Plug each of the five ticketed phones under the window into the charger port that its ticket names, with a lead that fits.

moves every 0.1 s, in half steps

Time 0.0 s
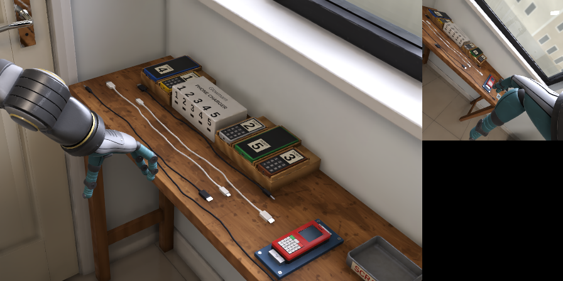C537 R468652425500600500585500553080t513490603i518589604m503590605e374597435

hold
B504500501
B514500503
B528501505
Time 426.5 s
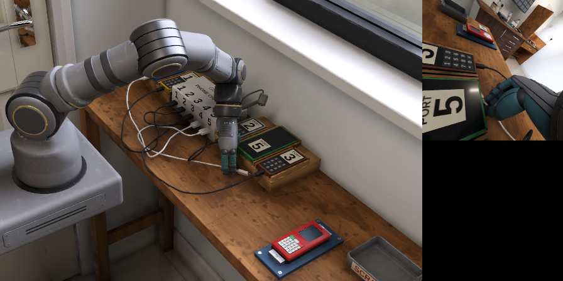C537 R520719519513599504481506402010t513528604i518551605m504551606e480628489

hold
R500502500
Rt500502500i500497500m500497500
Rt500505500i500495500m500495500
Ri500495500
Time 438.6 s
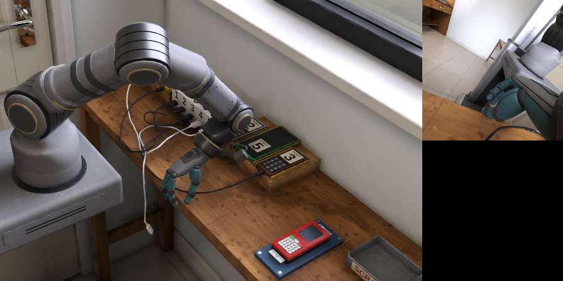C537 R491718488495597475406487468014t513526604i518553605m504553605e474623474

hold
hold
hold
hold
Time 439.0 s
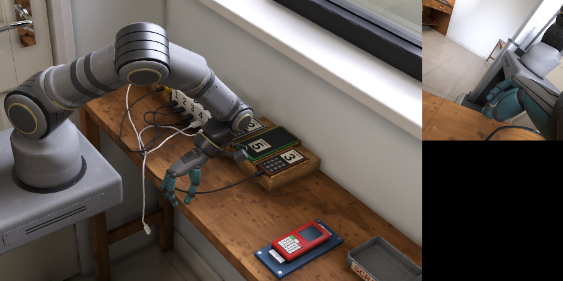C537 R491718488495597475406487468014t513526604i518553605m504553605e474623474

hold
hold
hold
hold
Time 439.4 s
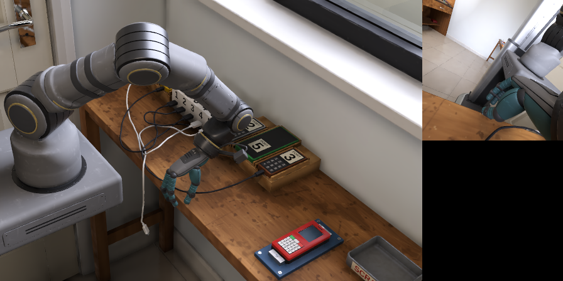C537 R491718488495597475406487468014t513526604i518553605m504553605e474623474

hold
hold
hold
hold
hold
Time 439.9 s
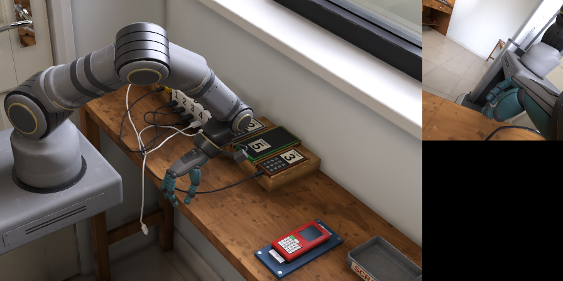C537 R491718488495597475406487468014t513526604i518553605m504553605e474623474

B498497500
B492488500
B483476500
B476465500
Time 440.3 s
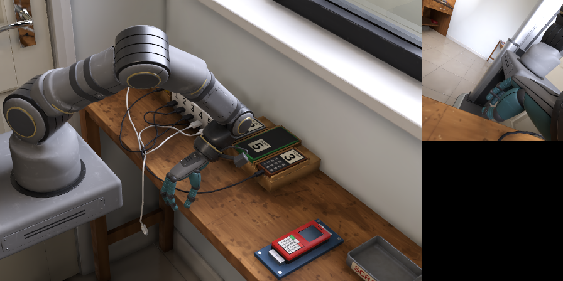C537 R491718485495597475406486468014t513526604i518553605m504553605e474623468

B470457500
B467451501
B465449501
B466450500
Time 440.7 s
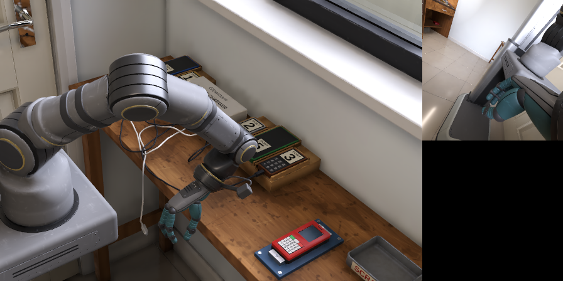C537 R492718458495597475406487468014t513526604i518553605m504553605e475623444

B468455500
B473461501
B480471501
B488482500
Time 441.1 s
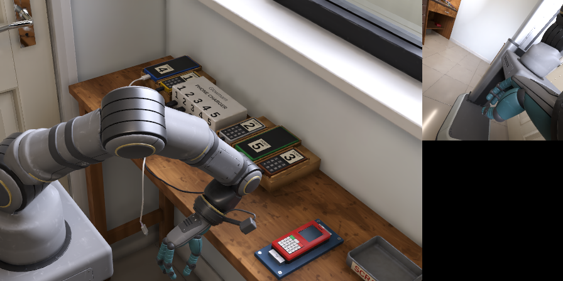C537 R492718437495597476406487468014t513526604i518553605m504553605e475623424

hold
hold
hold
hold
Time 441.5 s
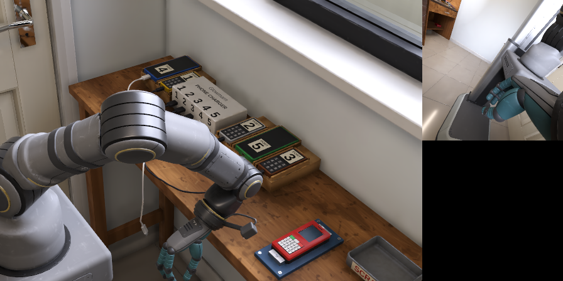C537 R492718436495597475406487468014t513526604i518553605m504553605e476623422

hold
R497498506502494500500t500497500i500503500m500503500
R495494514504486502500
R492490523506478503500
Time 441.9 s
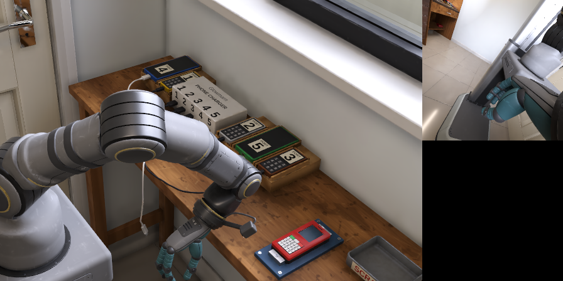C537 R492718437495597476407487465018t513524604i518555605m504555605e475623422

R489488531508470503500
R486486539510464503500
R484486541512460503500
R482484540512458505500
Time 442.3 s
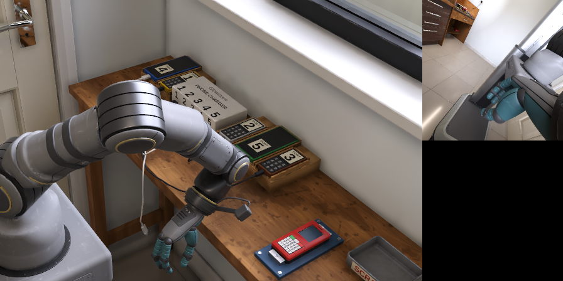C537 R490716443498598480416487448020t513523604i518556605m504556605e474621425

R482486540512458505500
R484484541512458505500
R484486541512458505500
R486486539512458505500
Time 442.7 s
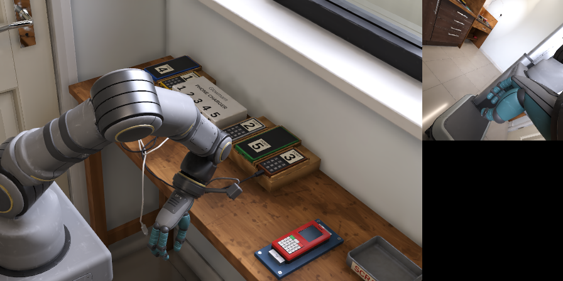C537 R487713449499599486431489429020t513523604i518556605m504556605e473618428

R486486539512458503500
R486486537512458505500
R486488537510458505500e493492509
R486488535508458505500e495494510
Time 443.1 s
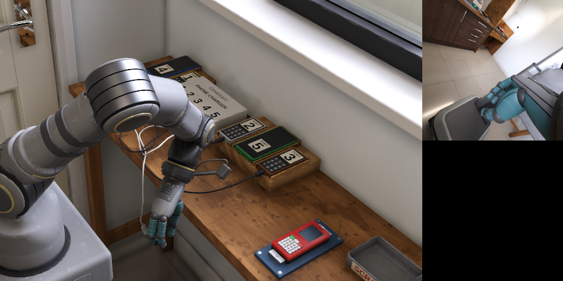C537 R485711455499600492447492415020t513523604i518556605m504556605e471616430

R487488533508458505500
R487490533506458505500
R487490531506458505500
R487492531504458504500
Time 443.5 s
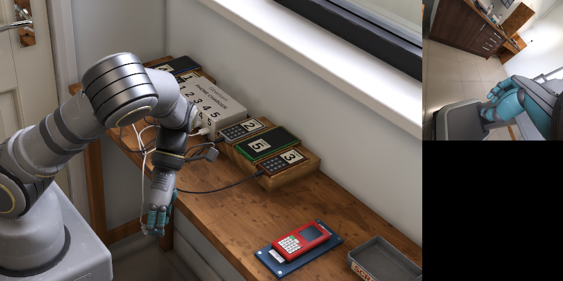C537 R483710461498600495472495404020t513523604i518556605m504556605e470614432

R489492529504456504500
R489492527501456506500
R489492527499456506500
R489494525498458504500
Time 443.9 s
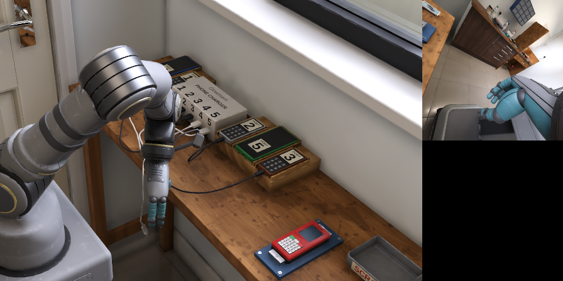C537 R481708466496600496497496400020t513523604i518556605m504556605e469613434

R489494525498458504500
R489494525496458504500
R491494525496456504500
R490496523494456503500e504504519
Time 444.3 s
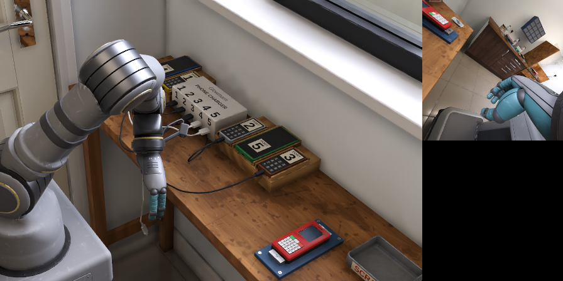C537 R479707470496600493521494402020t513523604i518556605m504556605e469613438

R490498523492456503500
R488498523492458501500
R489498525490458501500
R488498523490458501500
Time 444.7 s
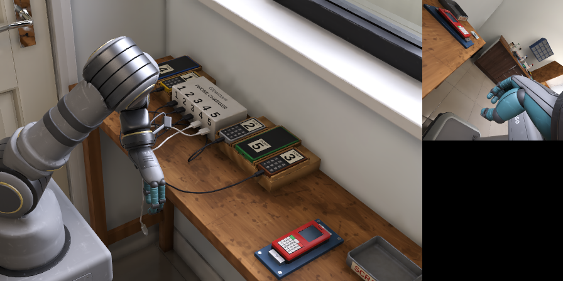C537 R477707474497599487544490411020t513523604i518556605m504556605e469614442

R488498523488458501500
R488498523486460499500
R485500525484460498500
R485500525484460496500
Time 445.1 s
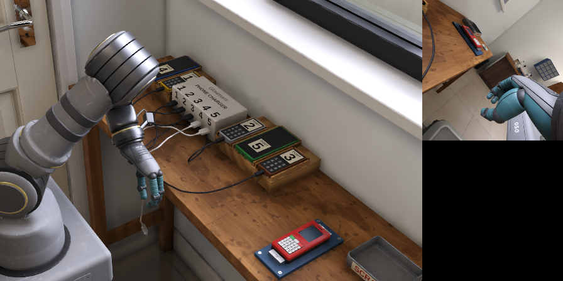C537 R475707477501598479563483424020t513523604i518556605m504556605e469614447

R485502525482460496500
R484502524480462496500
R483502526480462494500
R481502526479464494500
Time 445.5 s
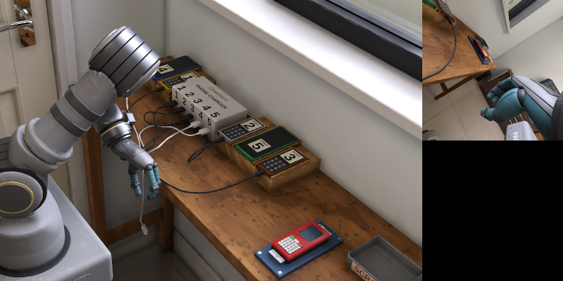C537 R473707481509595470577474442020t513523604i518556605m504556605e469616455

R481502528479464492500e480510562
R481504528477464492500e469506567
R479504530475464489500e459504570
R479504530475466487500e457508572
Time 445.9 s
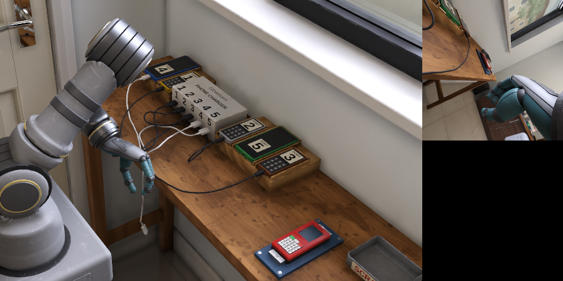C537 R470708485520590461586464463020t513523604i518556605m504556605e465618465

R479504530473468487500e455512570
R477506530473470487500e453516570
R477506530473470485500e449520567
R477506532473470485500e447522565
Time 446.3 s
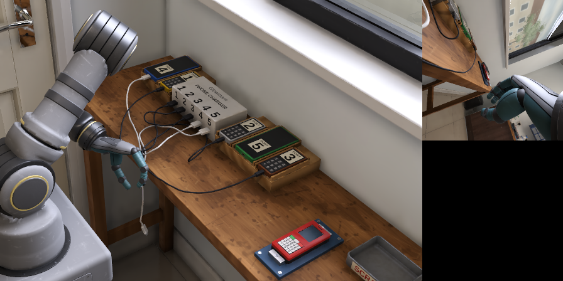C537 R466708490535581452587454485020t513523604i518556605m504556605e458620477

R477506530473472485500e446524559
R484504523481480490500e460518542
R491502511489490493500
hold
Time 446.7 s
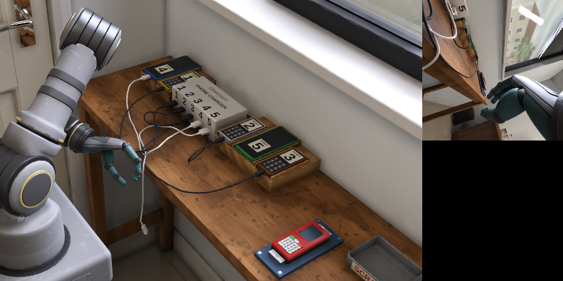C537 R463709494546572448585447502020t513523604i518556605m504556605e451623484

hold
R502500500
hold
R497502506496496498500
R491504513487488493500e472514523
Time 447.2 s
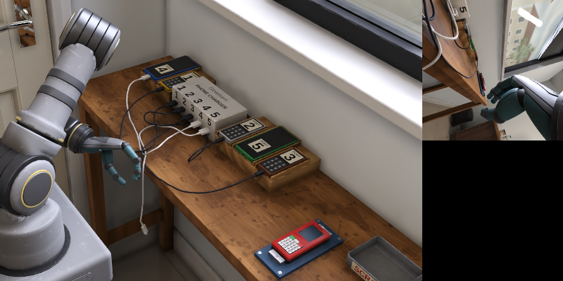C537 R463709494547571448584446503020t513523604i518556605m504556605e451624485

R484506523477482488500e452522537
R479508528469478485500e437528544
R477508532467476485500e433532544
R479510532468476483500e434534540
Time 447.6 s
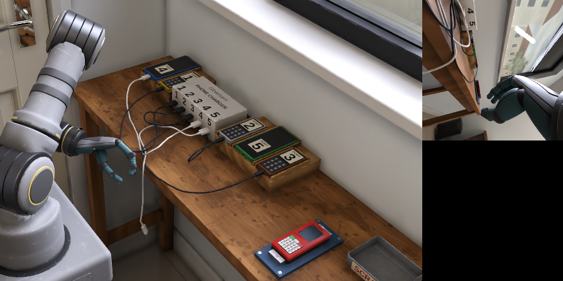C537 R461710499558559444579442520020t513523604i518556605m504556605e442628492

R479510530468478483500e432534535
R481510528466480483500e433536532
R481510528463482484500e433538528
R483510528463482484500e436536522
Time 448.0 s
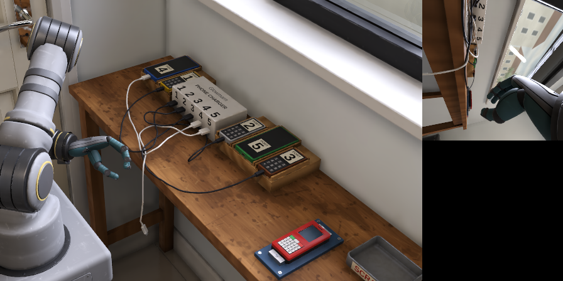C537 R458711503568544442571440538020t513523604i518556605m504556605e431634497

R483510526463484484500e436536518
R485510527463484486500e436536514
R487512525461486486500e439534510
R488512523461486486500e441532506
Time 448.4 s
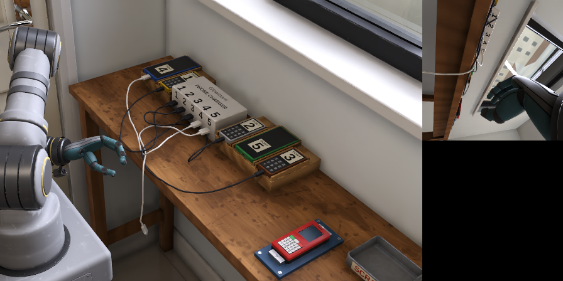C537 R455712508577523441560446558020t513523604i518556605m504556605e421639500

R490512523461488486500e441534504
R490512521461490488500e442532500
R492512521459490488500e446534499
R492512519459490488500e450534497
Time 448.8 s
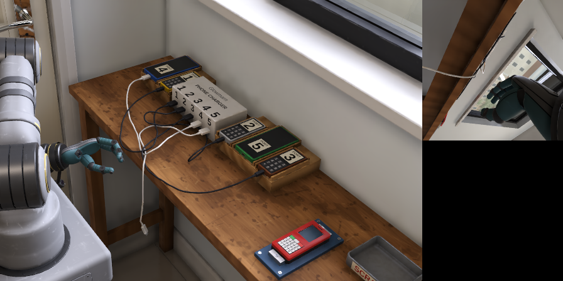C537 R453714512582503443553456573020t513523604i518556605m504556605e412645500

R494512520459490488500e452534495
R494512518459492488500e449530491
R494510518459492488500e449530489
R494512518459492488500e451530487
